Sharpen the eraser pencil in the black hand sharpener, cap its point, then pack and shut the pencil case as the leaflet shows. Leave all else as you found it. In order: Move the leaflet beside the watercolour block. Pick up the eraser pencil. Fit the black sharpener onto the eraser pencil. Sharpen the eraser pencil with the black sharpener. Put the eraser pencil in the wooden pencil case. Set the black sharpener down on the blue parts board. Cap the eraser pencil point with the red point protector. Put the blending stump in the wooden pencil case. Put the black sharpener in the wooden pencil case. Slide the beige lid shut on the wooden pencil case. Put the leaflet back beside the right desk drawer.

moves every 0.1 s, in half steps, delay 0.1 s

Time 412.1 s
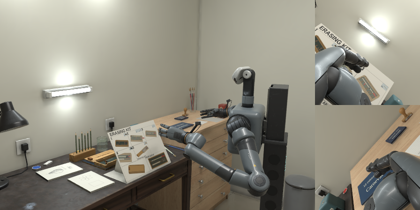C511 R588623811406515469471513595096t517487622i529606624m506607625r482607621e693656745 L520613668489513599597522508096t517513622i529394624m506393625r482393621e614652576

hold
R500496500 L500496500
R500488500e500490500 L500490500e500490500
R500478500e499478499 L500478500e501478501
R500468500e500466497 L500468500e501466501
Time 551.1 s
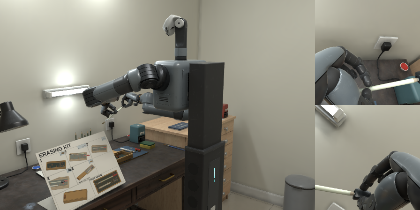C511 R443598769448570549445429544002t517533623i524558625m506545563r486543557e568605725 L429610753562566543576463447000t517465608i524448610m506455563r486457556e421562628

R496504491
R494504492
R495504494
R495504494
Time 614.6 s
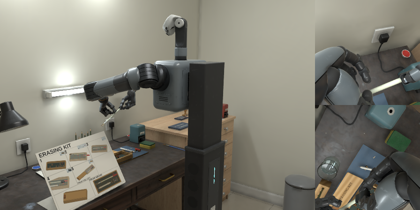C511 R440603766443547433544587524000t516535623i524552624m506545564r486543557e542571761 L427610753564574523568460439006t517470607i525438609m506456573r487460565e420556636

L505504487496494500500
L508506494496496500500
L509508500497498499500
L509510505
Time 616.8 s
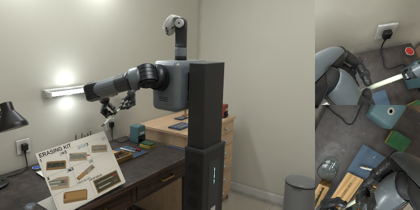C511 R440603766443547433544587524000t516535623i524552624m506545564r486543557e542571761 L429612752563574523571457443000t517465608i524447609m506456575r487460566e420557635

Lt502488494m500500497r500500497
Lt502487494i499513491m500500497r500500497
Lm500500497r500500497
Rt506514495i499487494 Lm500500497r500500497
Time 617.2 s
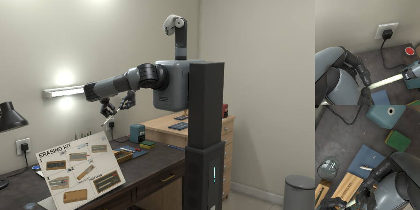C511 R440603766443547433544587523000t516535623i524552624m506545564r486543557e542571761 L429612752563574523571457444000t517463606i524447609m506456571r487460562e420557635

Lm500500497r500500497
hold
Lm500500497r500499498
hold
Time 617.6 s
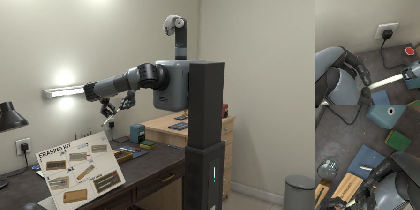C511 R440603766443547433544587524000t516535623i524553625m506545564r486543557e542571761 L429612752563574523571457444000t517463607i524447609m506456567r487460558e420557635

L502498499
Lm500499498r500498499
hold
hold
Rt502507498i499493497
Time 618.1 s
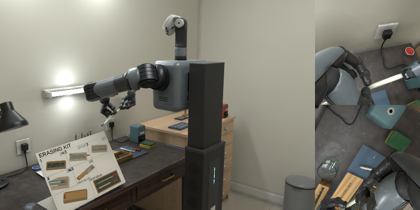C511 R440603766443547433544587524000t516535623i524553625m506545564r486543557e542571761 L429612752563574523571457444000t517463607i524447609m506455563r486457556e420557635

Rt500501500i500499500
Rt500499500i500501500
Rt501498500i500501500
Rt501498500i500502500
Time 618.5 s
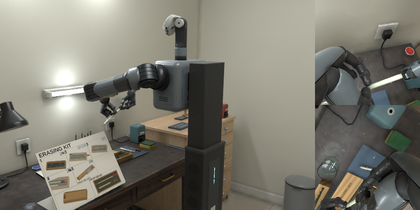C511 R440603766443547433544587523000t515533623i524554625m506545564r486543557e542571761 L429612752563574523571457444000t517463607i524447609m506455563r486457556e420557635

Rt501498500i500503500
Rt501491500i501511500m500499504r500499504
Rt501484500i501516500m500500506r500499505
Rt501484500i502516500m500500506r500499505 Lt504488495i499514491
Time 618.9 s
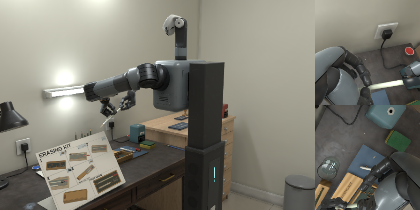C511 R440603766443547433544587523009t516527623i525561625m506544566r487542559e542571761 L429611752563574523571457443000t515462606i524448609m506455563r486457556e420557635

Rt500492500m500500506r500499505 Lt504491496i499512492
Rt500500501m500499505r500499504 Lt504493498i499509494m500501501r500500501
Ri500502500r500499503 Lt504496499i500506496m500501502r500501502
Rt500502500m500500502r500499502 Lt503498500i499504497m500501504r500501503
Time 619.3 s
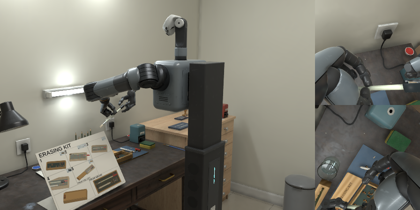C511 R440603766443547433544587523026t517516624i526574625m506544574r487541565e542571761 L429611752563574523571457443000t515463607i524448609m506455564r486457557e420557635

Lm500501504r500501504
hold
Lt502496498i500506496m500500503r500501502
Lt502495498
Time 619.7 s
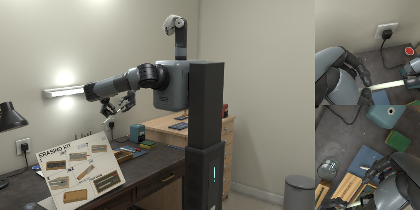C511 R440603766443547433544587523025t517518623i526575625m506544575r487540566e542571761 L429612752563574523571457443000t517464608i524448609m506456568r487459561e420557635

Li499507495m500500501
Lt502494498m500500499
hold
Lt502493497i499508494r500499499
hold
Lt502492496i499510493m500500499r500499499
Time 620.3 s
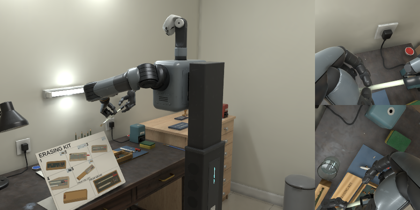C511 R440603766443547433544587523025t517518623i526575625m506544575r487540567e542571761 L429612752563574523571457443000t517464608i524448609m506456569r487459561e420557635

hold
Lt503491496m500499498r500500499
Lt503490496i499511492r500500498
R502498499
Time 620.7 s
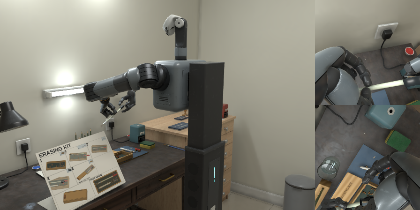C511 R440603766443547433544587523025t517518623i526575625m506544575r487540567e542571761 L429612752563574523571457443000t516464607i524448609m506456568r487458560e420557635

Lt503489495i499512491m500500499
hold
R500500500 Lt504488494i499513490m500500498r500499499
hold
